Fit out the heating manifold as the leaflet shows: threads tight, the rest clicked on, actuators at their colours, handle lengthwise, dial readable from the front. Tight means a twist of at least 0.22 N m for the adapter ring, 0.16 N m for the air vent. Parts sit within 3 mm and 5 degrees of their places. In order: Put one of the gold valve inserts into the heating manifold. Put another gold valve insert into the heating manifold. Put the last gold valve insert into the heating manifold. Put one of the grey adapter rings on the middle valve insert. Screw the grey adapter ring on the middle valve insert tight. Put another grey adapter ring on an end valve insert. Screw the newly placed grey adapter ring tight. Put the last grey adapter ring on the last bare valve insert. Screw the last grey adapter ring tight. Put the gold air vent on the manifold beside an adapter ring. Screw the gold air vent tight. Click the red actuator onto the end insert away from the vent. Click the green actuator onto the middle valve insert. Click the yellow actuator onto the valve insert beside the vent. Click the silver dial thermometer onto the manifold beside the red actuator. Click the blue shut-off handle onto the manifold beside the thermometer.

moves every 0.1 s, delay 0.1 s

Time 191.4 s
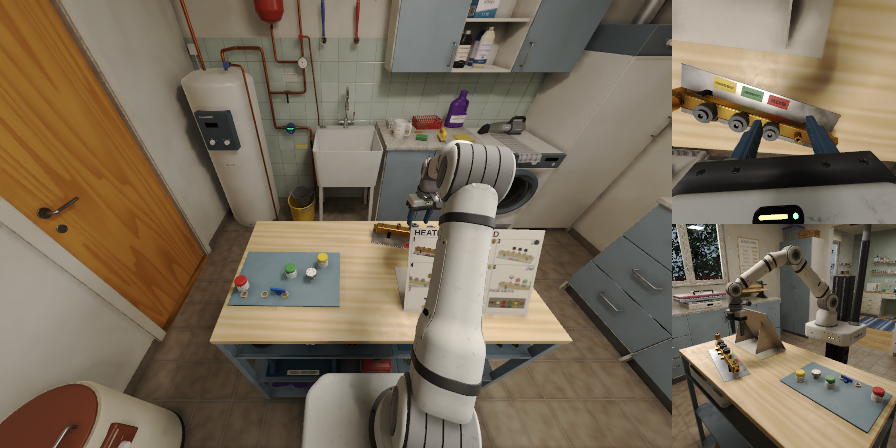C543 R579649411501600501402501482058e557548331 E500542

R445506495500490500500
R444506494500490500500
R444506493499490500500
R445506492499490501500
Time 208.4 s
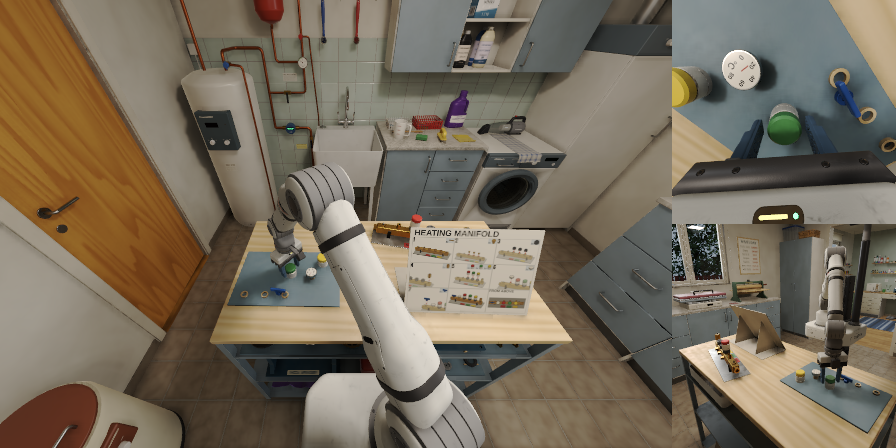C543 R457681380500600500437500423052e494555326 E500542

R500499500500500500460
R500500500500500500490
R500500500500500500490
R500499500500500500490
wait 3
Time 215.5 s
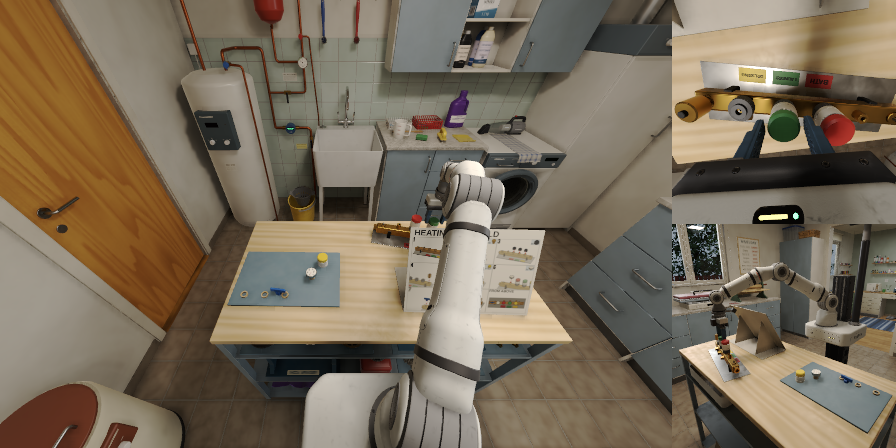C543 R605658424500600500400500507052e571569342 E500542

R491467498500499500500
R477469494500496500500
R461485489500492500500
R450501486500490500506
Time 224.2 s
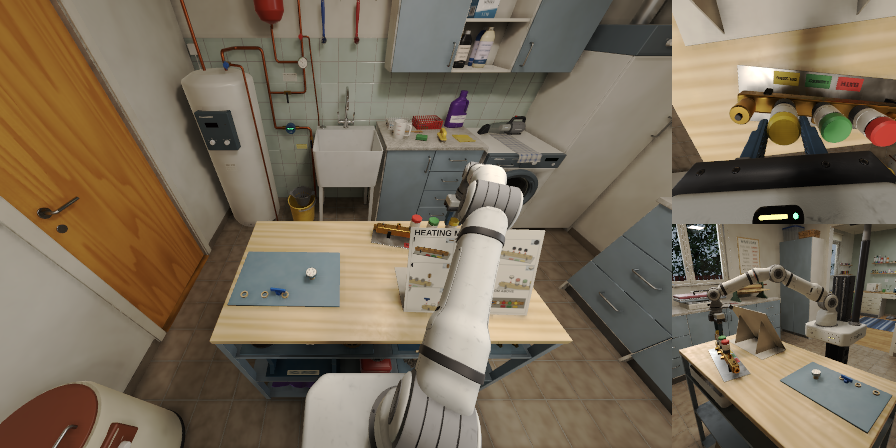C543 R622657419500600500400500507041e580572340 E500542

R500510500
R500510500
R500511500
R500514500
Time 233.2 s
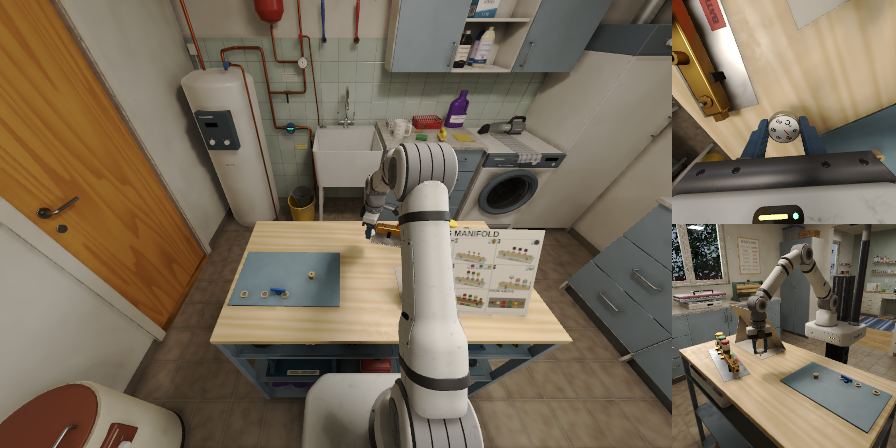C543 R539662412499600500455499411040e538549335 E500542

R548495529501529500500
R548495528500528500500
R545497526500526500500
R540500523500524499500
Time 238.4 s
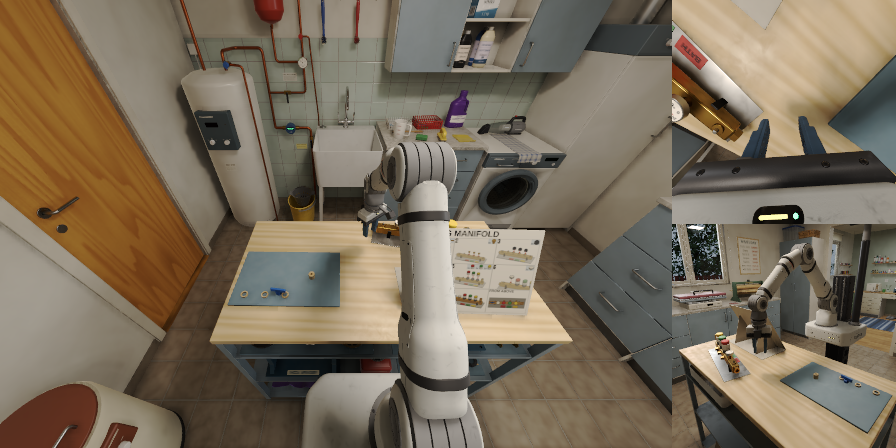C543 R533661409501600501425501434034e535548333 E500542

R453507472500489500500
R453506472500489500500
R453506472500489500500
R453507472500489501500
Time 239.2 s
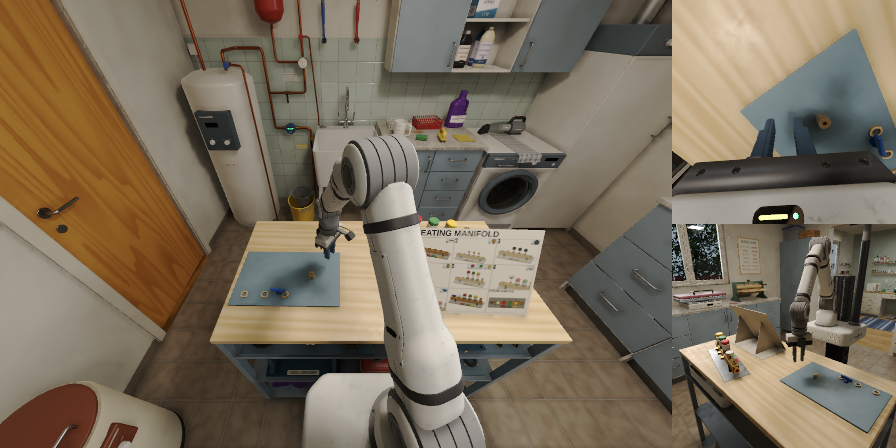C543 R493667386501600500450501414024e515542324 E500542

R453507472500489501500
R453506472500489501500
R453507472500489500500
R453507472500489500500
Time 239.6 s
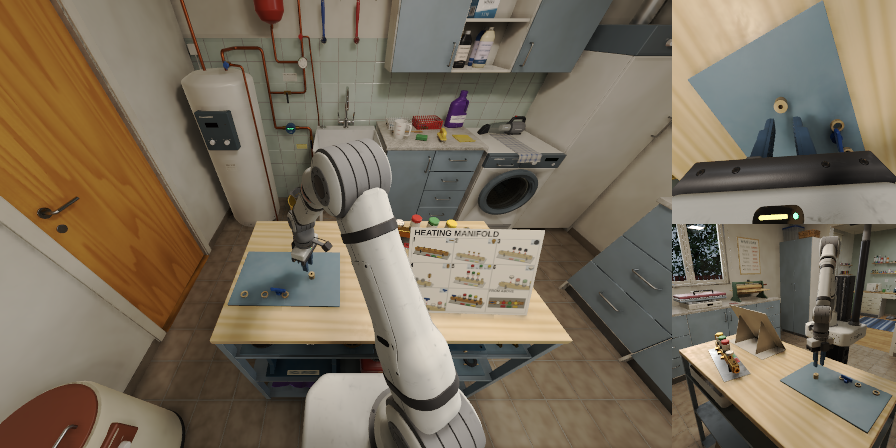C543 R473670375500600501465501407024e504543319 E500542

R455507474499489501500
R458508476499490501500
R467509481500492500500
R480511488500495500500
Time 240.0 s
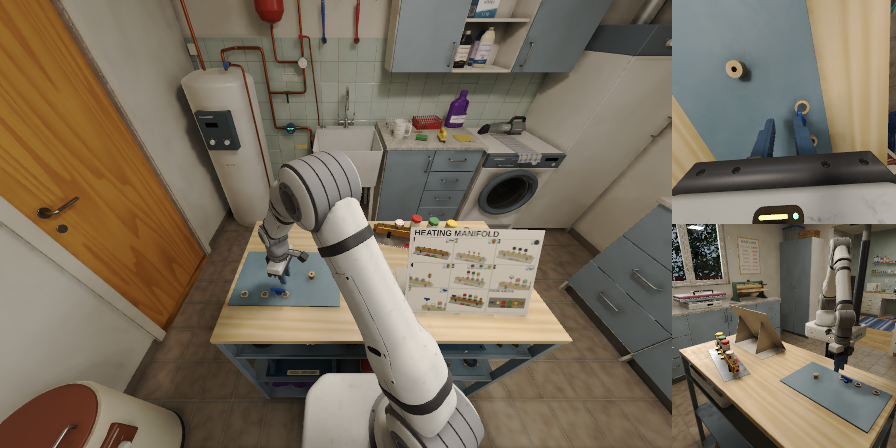C543 R454673364500600500480500402024e493545315 E500542

R491508495
R498504499
hold
hold
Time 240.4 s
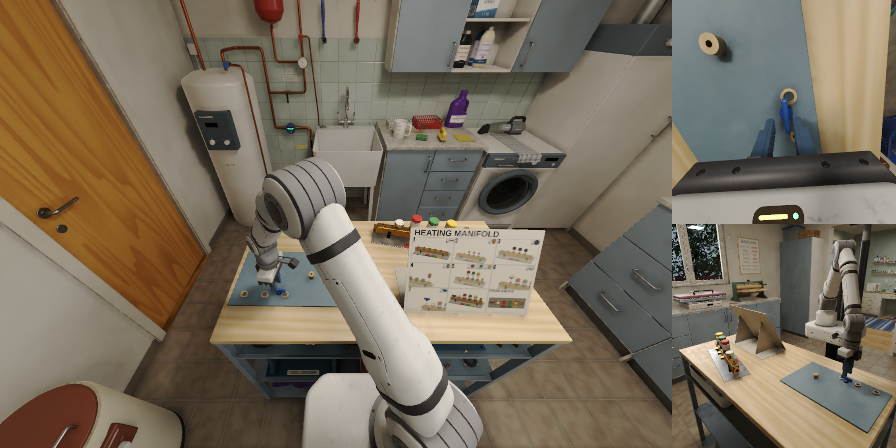C543 R448677360500600500484500401024e489548314 E500542

hold
R500503499500499500500
R500506497
R501511497500499500500
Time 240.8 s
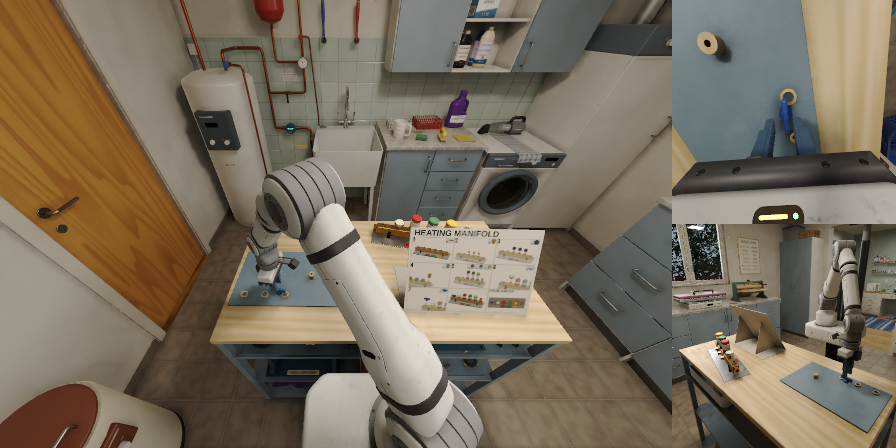C543 R448678360500600500485500401024e489548315 E500542

R500514499
R500513500
R500510500
hold
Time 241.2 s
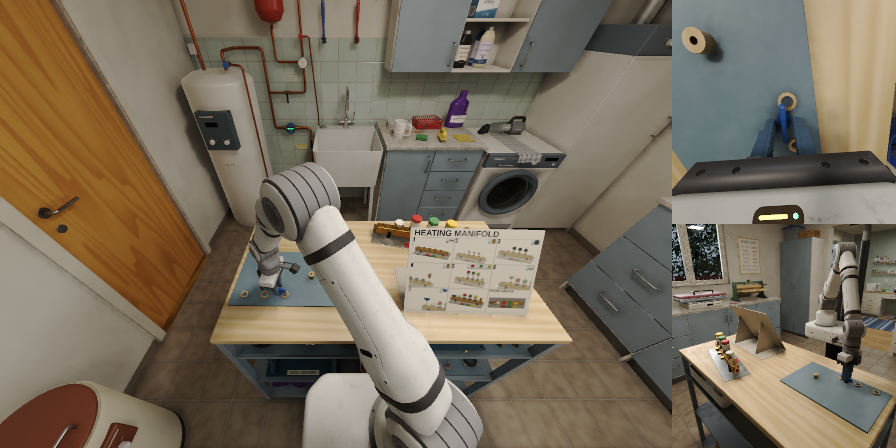C543 R448683360500600500485500401024e487550316 E500542

hold
R500500500500500500476
R500500500
hold
hold
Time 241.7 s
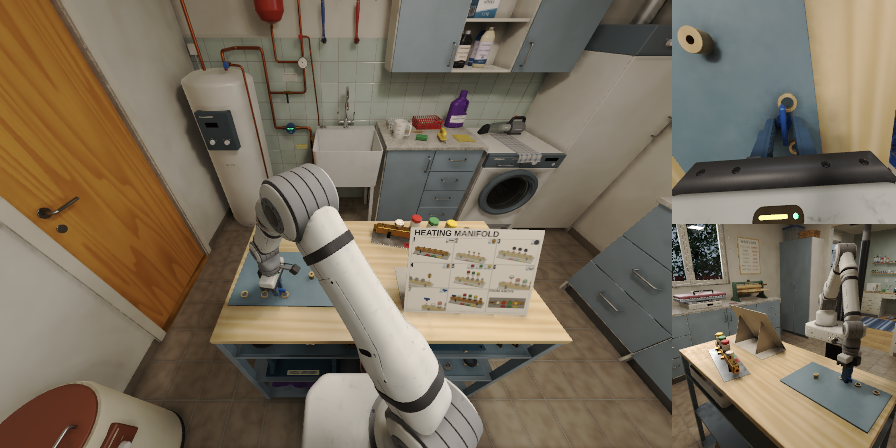C543 R448684360500600500485500401022e487551317 E500542

hold
hold
hold
hold
R500492500
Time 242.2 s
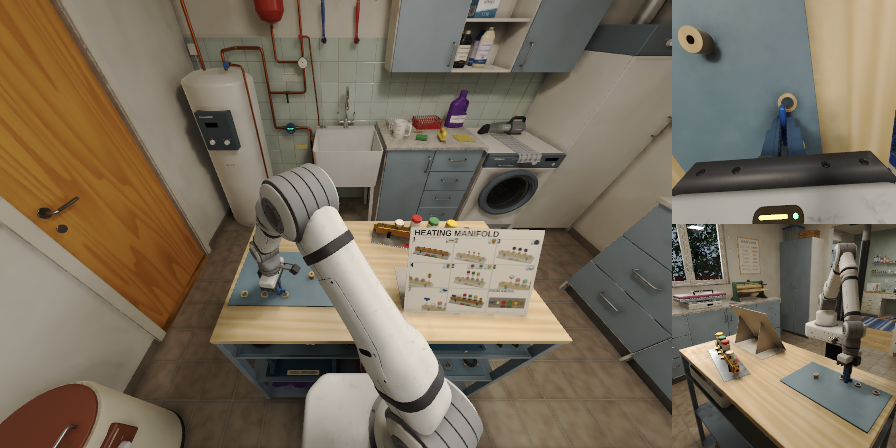C543 R448684360500600500485500401007e487551317 E500542

R503485502
R514479510
R528478519500501500500
R539481528
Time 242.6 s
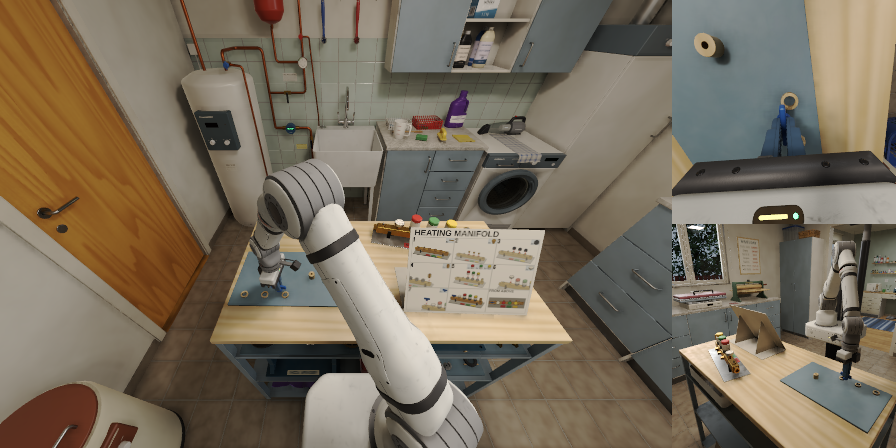C543 R451678362500600500486500401007e490548316 E500542

R544487531500501500500
R546491533500501500500
R547493533500502500500
R547493534
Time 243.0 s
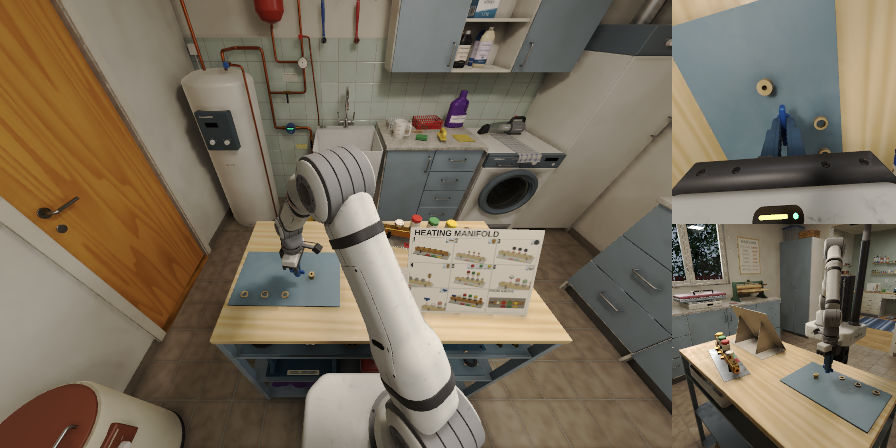C543 R468672374500600500484500401007e502544320 E500542

R547494533500501499500
R547494533500501499500
R547494534
R546493534501502500500
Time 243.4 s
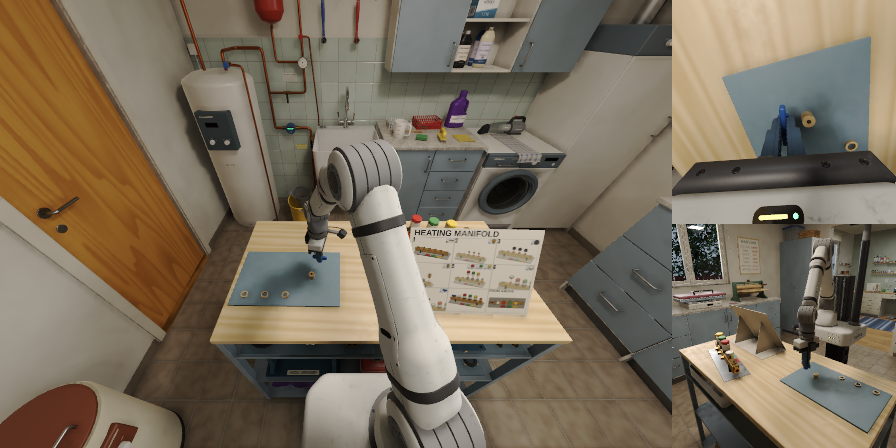C543 R488670388500600500482499402007e513545326 E500542

R546493533
R546493533500501499500
R547493533500501499500
R547494534
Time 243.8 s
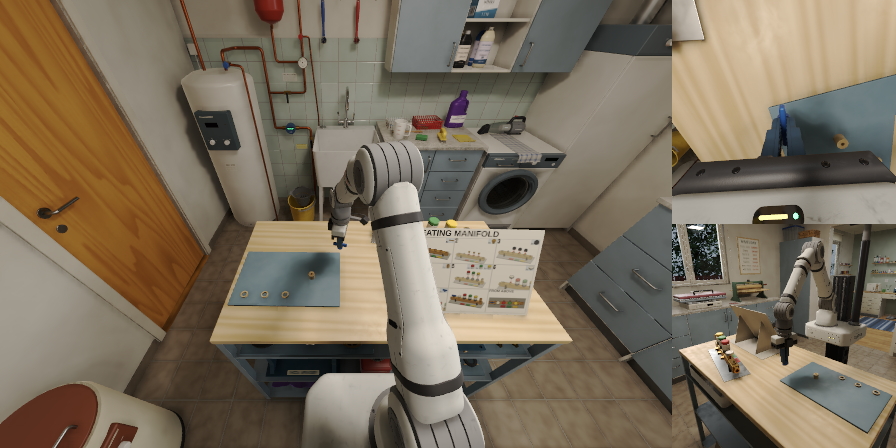C543 R508667402500600500480500402007e523548332 E500542

R547493534501501500500
R546494533500502500500
R546494533
R546494533501501499500
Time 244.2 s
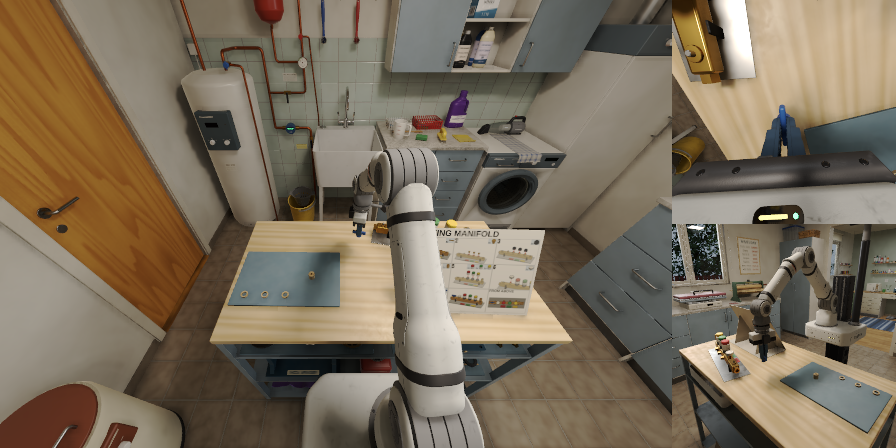C543 R528664416499600500478500402007e533553338 E500542

R546494533501501499500
R544496531
R540499529500501500500
R528503521
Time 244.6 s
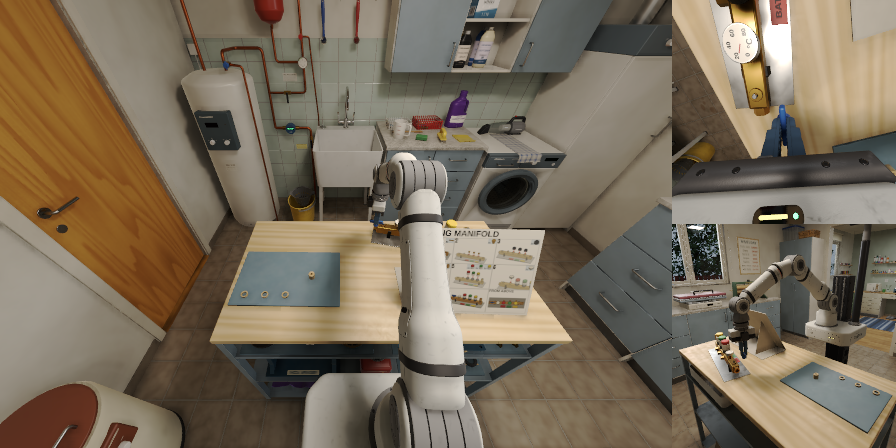C543 R547662429500600500477500403007e543563345 E500542

R517505512501501500500
R507503505
hold
hold
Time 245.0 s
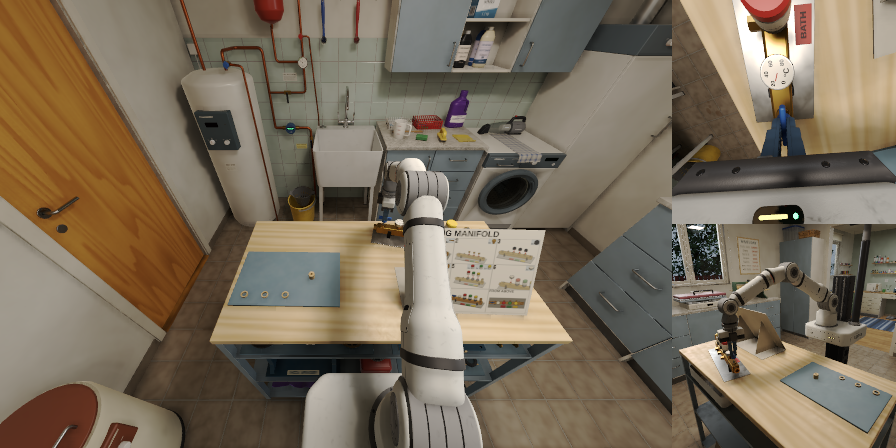C543 R556663435500600500475500403007e547570349 E500542

hold
hold
R500504500
R499509501
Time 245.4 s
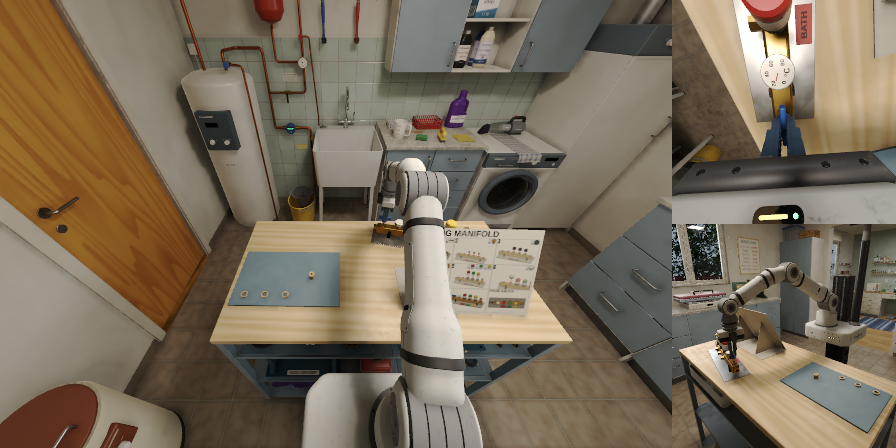C543 R556663436500600501475500403007e547570349 E500542

R499511501
R499511501
R500511500
R500511500
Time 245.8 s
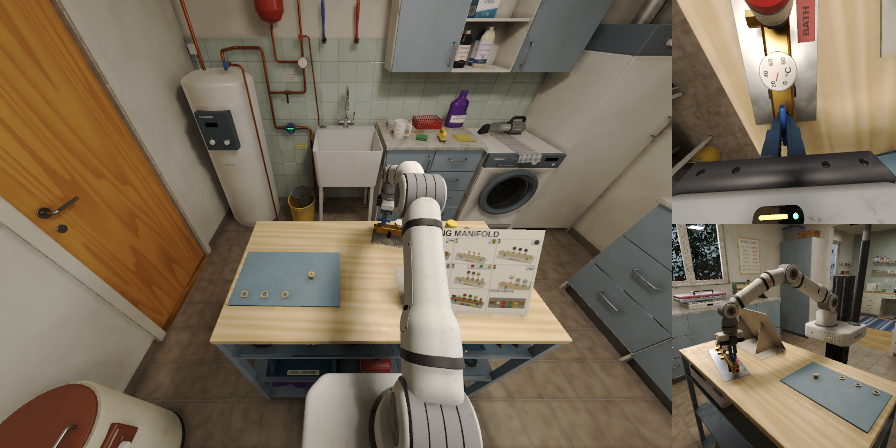C543 R556668436500600500475500403007e547572350 E500542

R500511499
R500514500
R500514500
hold
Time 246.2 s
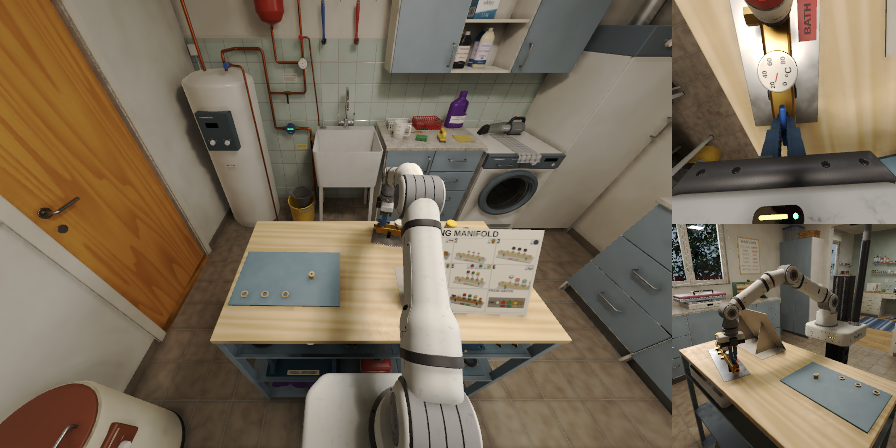C543 R556669437500600501475501403007e547573351 E500542

R500509499
R500505499
R500501499
R500497499
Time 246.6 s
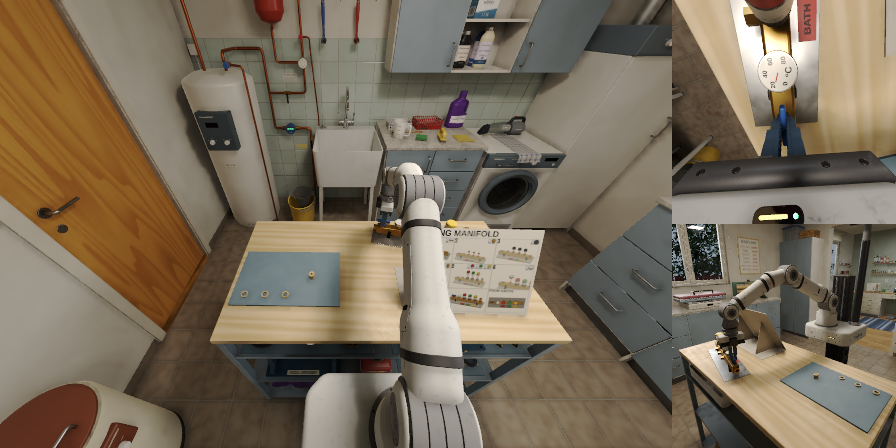C543 R556669436500600501475501403007e547573351 E500542

R500496499
hold
hold
R500496499500500500511
hold
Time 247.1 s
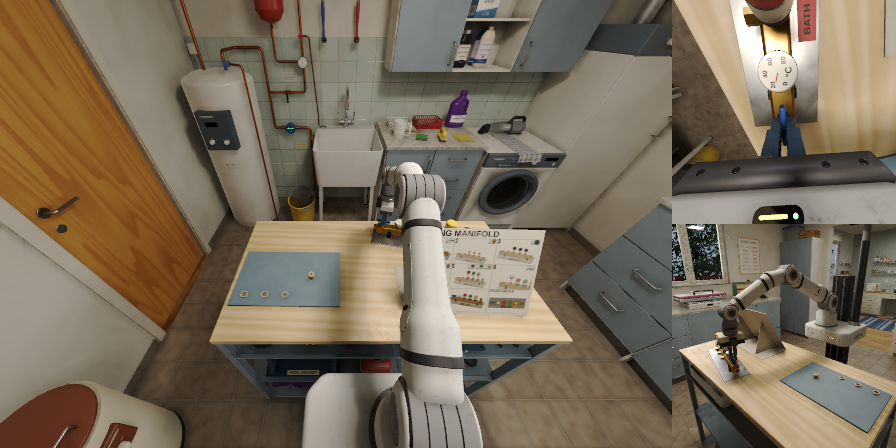C543 R556669436500600500475500403007e547573350 E500542

hold
hold
R500497500
R500490500
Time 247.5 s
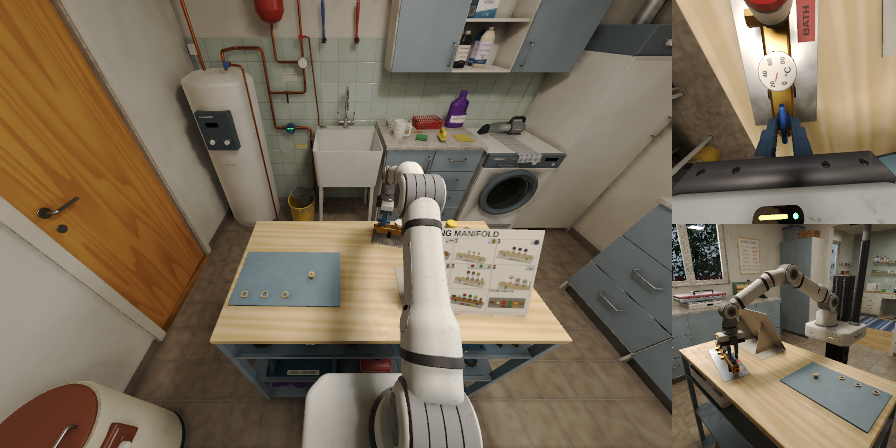C543 R556668436500600500475501403018e547572350 E500542

R500479498500500500540
R500467496500500500540
R499458489500500500540
R498454480500500500540
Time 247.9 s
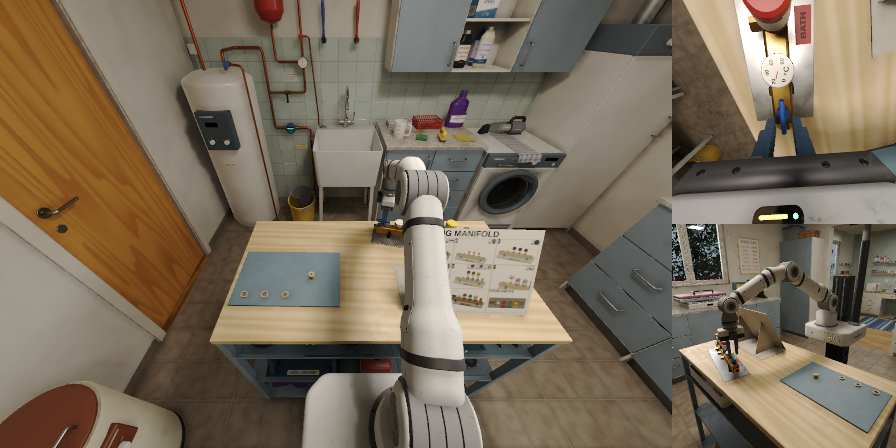C543 R556660435500600500475500403027e547568348 E500542

R497458471500500500540
R497466466499500500540
R497479469499500500540
R498492478499500500540
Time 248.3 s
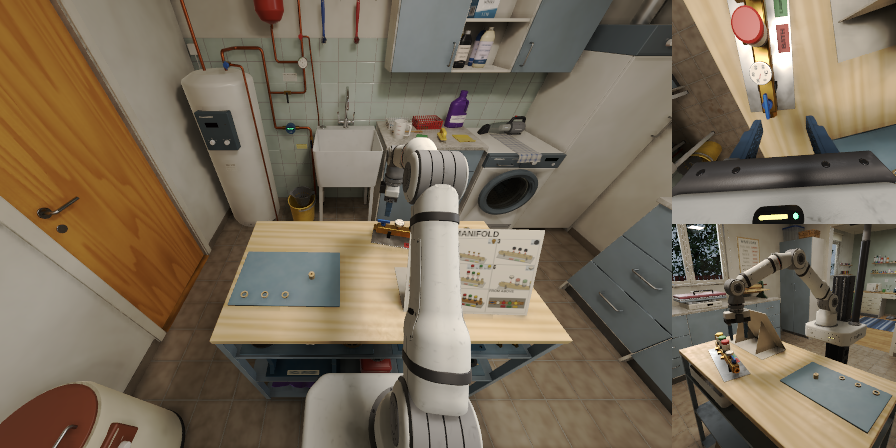C543 R555642425500600501475501403063e545552337 E500542

R499499488500500500538
hold
R500500499
hold
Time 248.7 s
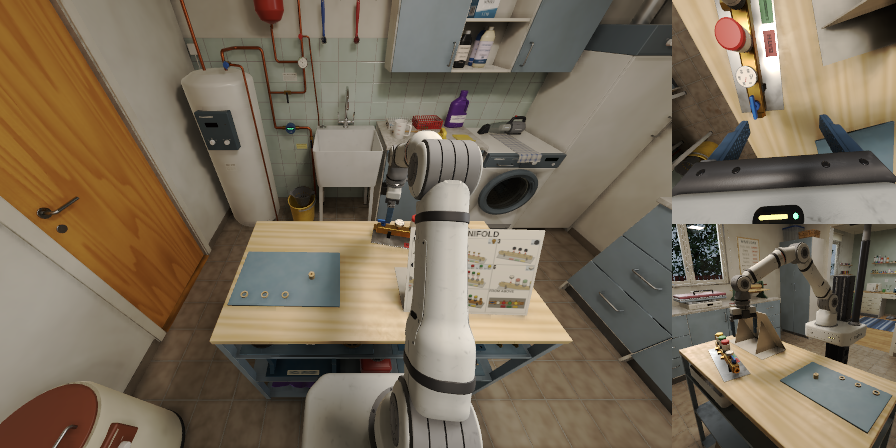C543 R554640418500600501475501403099e545546332 E500542

hold
hold
hold
hold
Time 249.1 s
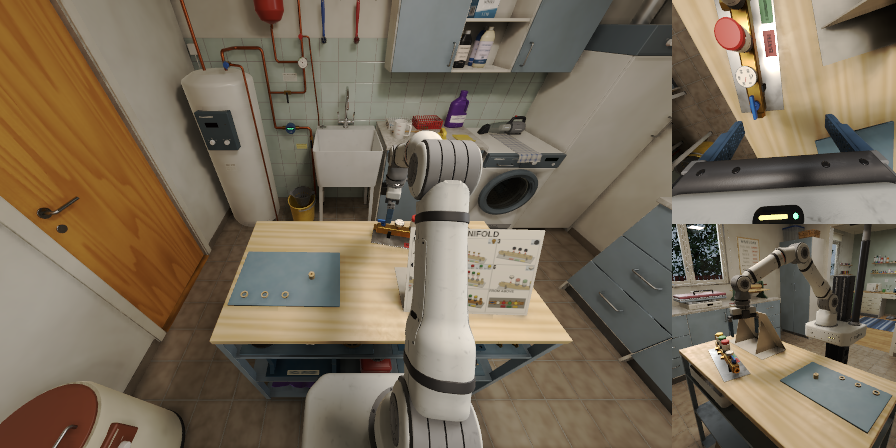C543 R554640418500600501475501403110e545547332 E500542

hold
hold
hold
hold
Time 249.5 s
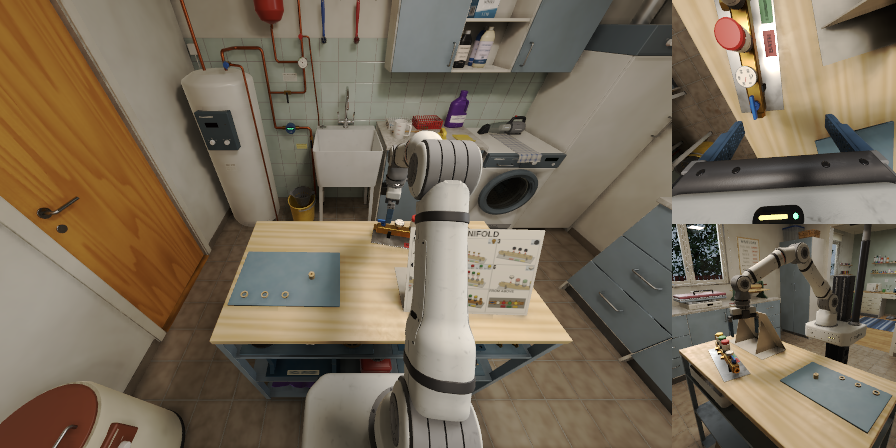C543 R554640418500600501475501403110e545547332 E500542

hold
hold
hold
hold
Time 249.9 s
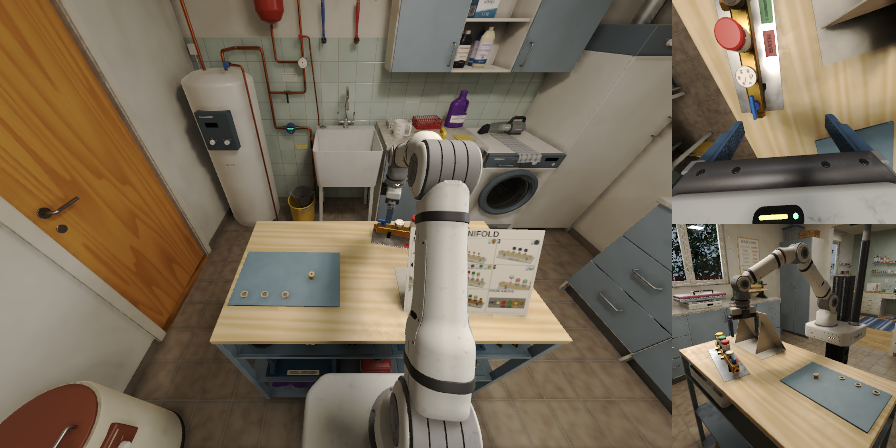C543 R554640418500600501475501403110e545547332 E500542

done
